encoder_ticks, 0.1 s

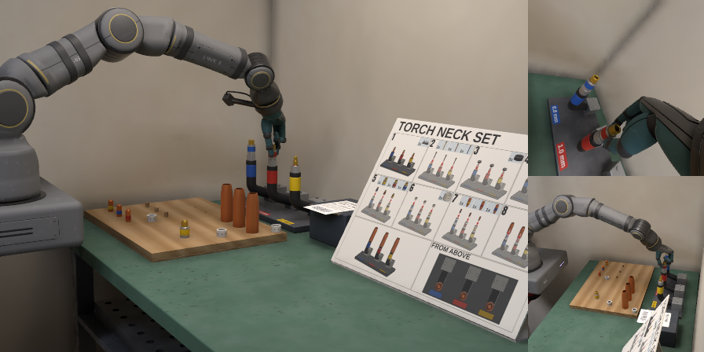R joints -12 55 -19 56 49 43 -54, 680 98 160, 1 2 -100, 85 52 2, 8, tips 10 25 104, 13 54 105, 6 37 59. Torso joints 570. Base. Camera -169 -1265 396, 51 84 -18, 86 -52 1
1906,2672,1833,2689,2602,2541,1436,8,10,25,104,13,54,105,6,37,59,570,0,0,2048

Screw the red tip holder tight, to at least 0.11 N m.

1904,2671,1833,2692,2601,2540,1437,13,13,21,104,12,57,105,6,37,59,570,0,0,2048
